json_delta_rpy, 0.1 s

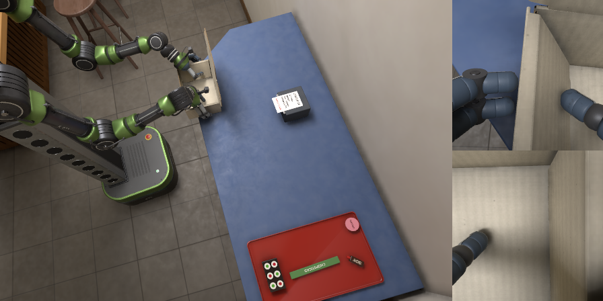R 591 -161 21, 35 -8 -93, -7 -100 6, 73, tips 0 -44 144, 12 46 146, -12 46 147. L 640 42 36, 69 -7 -72, -10 -99 0, 34, tips 0 34 129, 12 -16 131, -12 -18 130. Base. Camera 569 -819 1137, 3 35 -93, 94 -33 -9

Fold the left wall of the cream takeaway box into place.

{"right": {"grip": 0.60}, "left": {"position": {"x": 0.5, "y": -0.4, "z": 1.4}, "rotation": {"roll": 0.0, "pitch": -1.0, "yaw": 0.2}, "grip": 0.23, "index": {"index_x": 0.0, "index_y": 1.4, "index_z": 0.0}, "middle": {"middle_x": 0.0, "middle_y": 1.4, "middle_z": 0.0}}}
